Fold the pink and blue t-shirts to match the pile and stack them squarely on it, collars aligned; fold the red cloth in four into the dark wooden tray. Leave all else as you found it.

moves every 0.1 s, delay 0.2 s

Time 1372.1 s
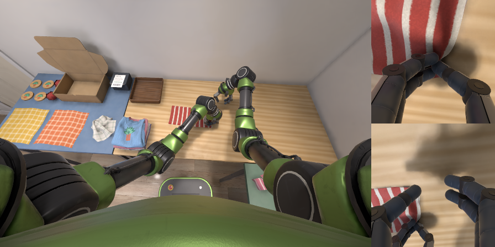C563 R557687386500600500599500488031t500475645i512523646m488524647e562638299 L538702353494600505599507492000t500507645i512498646m488497646e472642282 E500563

R484505492 L498496497514497498500
R484505491 L498496497516496498500
R484505490 L499496497517496498500
R486504491 L499497497515496498500
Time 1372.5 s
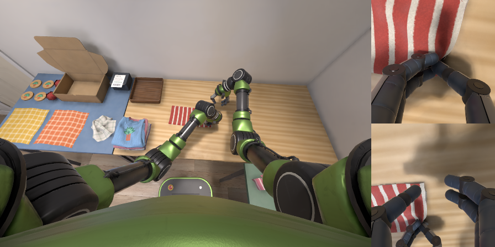C563 R552689384500600500599500488031t500475645i512523646m488524647e560640296 L537701352495598519600506495000t500506645i512499646m488497646e468646276 E500563

R489503492 L499498498513497498500
R492502495 L499498499509498498500
hold
hold
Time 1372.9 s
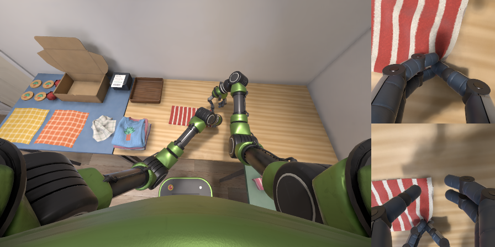C563 R548690381500600500599500488031t500475645i512523646m488524647e558641294 L537700352496594534600504500000t500506645i512499646m488497646e465649269 E500563

hold
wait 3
L499501498
hold
hold
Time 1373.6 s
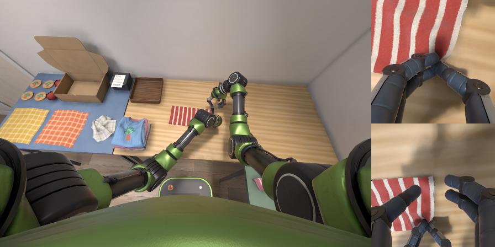C563 R547691381500600500599500488031t500475645i512523646m488524647e558642293 L537700353497593537600503501000t500506645i512499646m488498646e464650267 E500563

hold
R499499498
R498500495500501501500
R497502492499501502500
R496506489499501503500
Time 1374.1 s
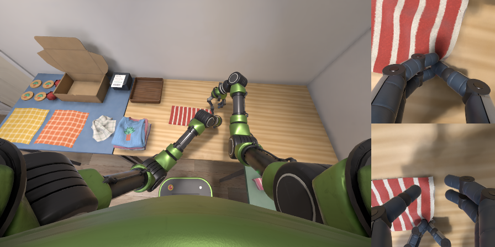C563 R547691381500600500599500488031t500475645i512523646m488524647e558642293 L537701352497593537600503501000t500506645i512499646m488498646e464650267 E500563

R496509487498500503500
R496512487498500503500
R496513488498500503500
R497515491
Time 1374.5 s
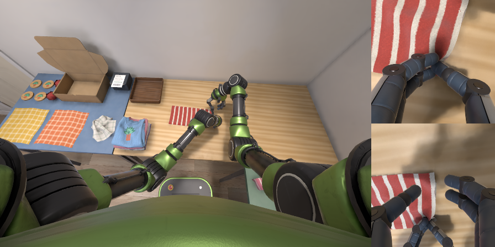C563 R547693378498600499599502487031t500475645i512523646m488524647e558643291 L537701352497593537600503501000t500506645i512499646m488498646e464650267 E500563

R498516494
R498515496
R499513497
R499508498
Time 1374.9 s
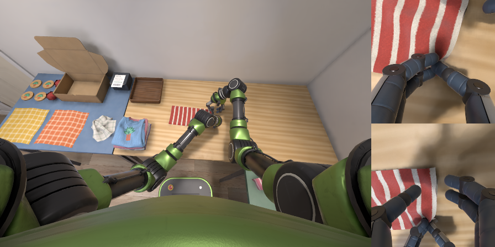C563 R546697375495600497599505487031t500475645i512523646m488524647e558644289 L537701352497593537600503501000t500506645i512499646m488498646e464650267 E500563

hold
hold
hold
hold
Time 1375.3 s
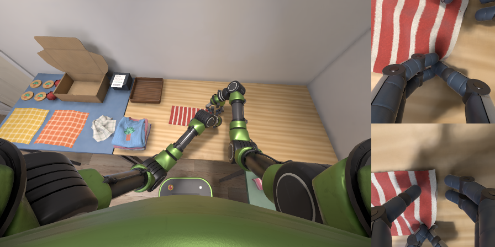C563 R546701375495600497599505487031t500475645i512523646m488524647e558645288 L537701352497593537600503501000t500506645i512499646m488498646e464650267 E500563

hold
R499500499
R499501499
R499502499
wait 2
R499500499
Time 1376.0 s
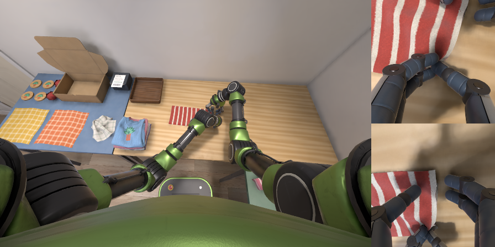C563 R546702375495600497599505487031t500475645i512523646m488524647e558645288 L537701352497593537600503501000t500506645i512499646m488498646e464650267 E500563

R499501499
hold
R499501499
hold
R499501499
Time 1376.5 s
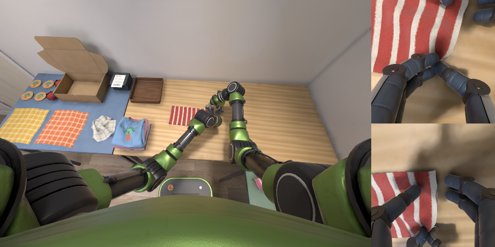C563 R545702375495600497599505487031t500475645i512523646m488524647e558645288 L537701352497593537600503501000t500506645i512499646m488498646e464650267 E500563

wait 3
R500501499
Ri500501501
R500502499
hold
R499502499i500502501
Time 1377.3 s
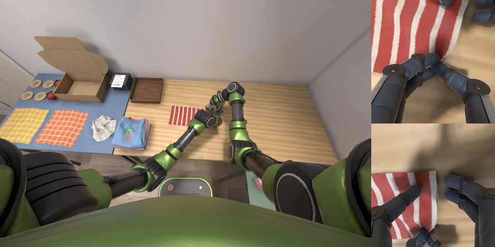C563 R546703375495600497599504487031t500475645i512523646m488524647e558645288 L537701352497593537600503501000t500506645i512499646m488498646e464650267 E500563

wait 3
Ri500503501m500501499
hold
Rm500501500
hold
Ri500503502m500500501
Rm500499500
hold
hold
R500499499 L499498500
R500497499 L500497501501500500500
R501494498i500504501 L500496501502500500500
R501493496499500499500
